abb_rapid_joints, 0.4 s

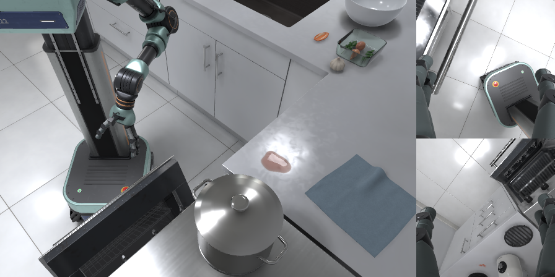R joints 102 -23 14 5 -115 -66, 628 8 1281, 0 0 -100, 0 100 0, 126, tips 0 -75 146, 12 74 147, -12 74 147. L joints -38 25 133 -150 66 -99, 308 224 847, 37 -29 -88, -43 -90 12, 126, tips 0 75 145, 12 -74 147, -12 -74 147. Torso joints 770. Camera 1037 538 1780, -63 0 -78, 0 100 0
T_ROB_R: MoveAbsJ [102.2,-22.7,13.7,5.1,-115.0,-65.6], vmax, fine, tool0;
T_ROB_R: g_MoveTo 126.1;
T_ROB_R: Set_thumb [0.0,-74.9,145.6];
T_ROB_R: Set_index [11.5,73.6,146.7];
T_ROB_R: Set_middle [-11.5,73.6,146.7];
T_ROB_L: MoveAbsJ [-38.2,24.6,133.1,-150.1,65.9,-99.4], vmax, fine, tool0;
T_ROB_L: g_MoveTo 126.1;
T_ROB_L: Set_thumb [0.0,75.1,145.4];
T_ROB_L: Set_index [11.5,-74.1,146.5];
T_ROB_L: Set_middle [-11.5,-74.1,146.5];
Set_torso [769.6];

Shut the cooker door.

T_ROB_R: MoveAbsJ [102.3,-22.6,13.7,5.1,-115.0,-65.6], vmax, fine, tool0;
T_ROB_L: MoveAbsJ [-37.6,22.9,130.5,-150.4,65.4,-101.0], vmax, fine, tool0;
T_ROB_L: g_MoveTo 113.7;
T_ROB_L: Set_thumb [0.0,63.1,145.4];
T_ROB_L: Set_index [11.5,-62.1,146.5];
T_ROB_L: Set_middle [-11.5,-62.1,146.5];
